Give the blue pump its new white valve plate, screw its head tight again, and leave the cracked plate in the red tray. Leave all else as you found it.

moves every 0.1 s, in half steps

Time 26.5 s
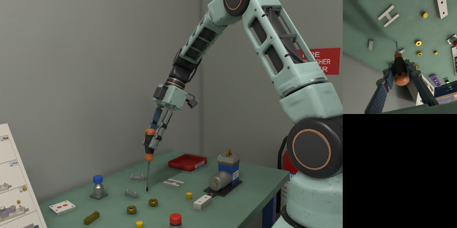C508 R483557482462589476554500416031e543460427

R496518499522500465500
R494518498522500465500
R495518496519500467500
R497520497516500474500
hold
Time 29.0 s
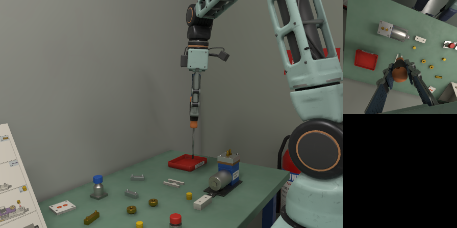C508 R518532486493600500495500400030e554449405

R599466514498546493500
R600470512498544495500
R602472513498546495500
R600480512498544495500
R594490512500536496500
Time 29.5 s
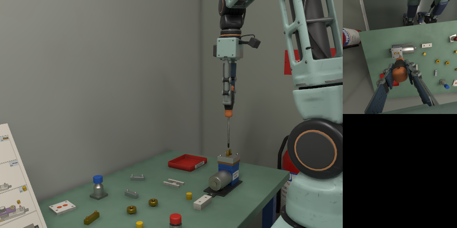C508 R548524490498600500451499413030e560447403

R577498510500526496500
R554506505499516497500
R530508505
R512504502501502498500
hold
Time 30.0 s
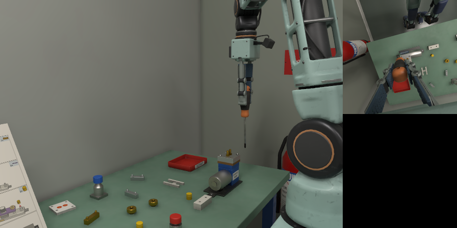C508 R559525491500600500442500419030e561447404

R498500499
hold
R497502503
R492504505
R483506511
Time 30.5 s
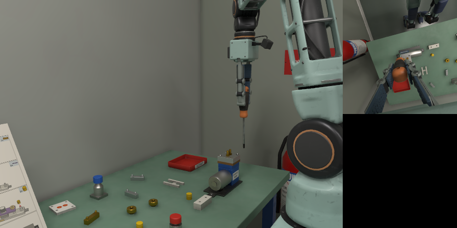C508 R557526492500600500442500419030e561447405

R477512515
R477516515
R485518511
R492516505
R497512501
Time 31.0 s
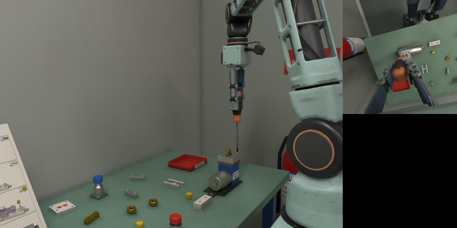C508 R553530495500600500442500419030e558449409

R500508500
hold
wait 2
R500500500
R500502500
R500506500
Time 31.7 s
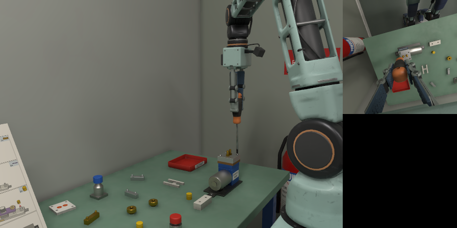C508 R553531495500600500442500419030e558449409

R500508500
R498508499500482500500
R498508499500444500500
R497508497500416500500
R497508497500406500500
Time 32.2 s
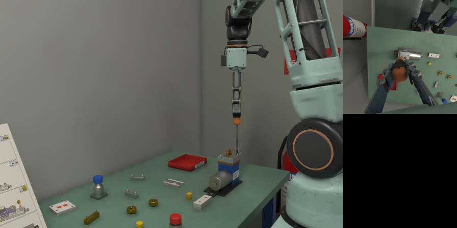C508 R553532494500600501483501402030e558449408

R496508499498404499500
R500508500497406501500
R500508500497406501500
R501508496499406502500
R498508495500406500500
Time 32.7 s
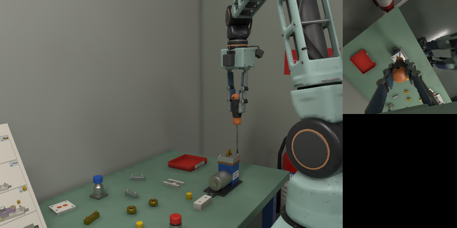C508 R553532494500600500565500424030e560448408

R500508496500406500500
R503508499497406501500
R503508499497406501500
R501508496500406500500
R501508496500404500500
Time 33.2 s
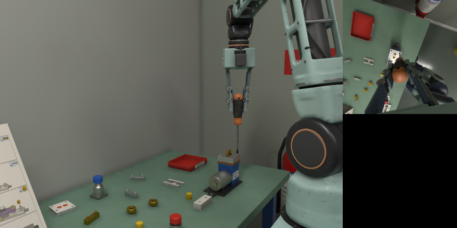C508 R554532493500600501600500503030e562448407

R501508498498404499500
R503508499498406499500
R503508499498406499500
R503508499498406499500
R502508501498406499500
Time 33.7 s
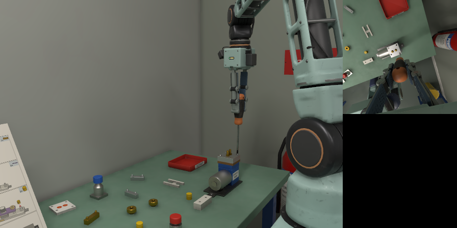C508 R554532493500600501562499579030e563448407

R502508501498404499500
R502508501498406499500
R501508503498406499500
R501508503498406499500
R501508503498406499500
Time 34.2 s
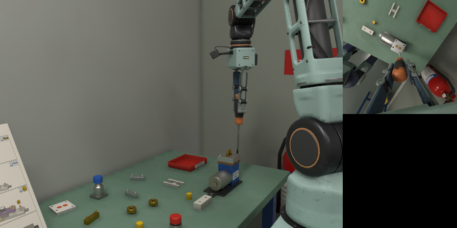C508 R555532494500600501478499597030e564448408

R500508504498406499500
R500510504498406499500
R497508503499404497500
R498508499501406498500
R500510500500436500500
